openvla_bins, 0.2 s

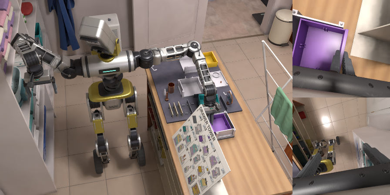R -498 -24 1525, 1 69 73, -98 15 -13, 110. L 379 153 1881, 9 92 38, -98 16 -15, 8. Base. Camera 1547, -1 -69 -73

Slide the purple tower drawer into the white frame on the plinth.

128 128 128 128 128 128 255 135 128 131 128 128 128 0 128 128 128
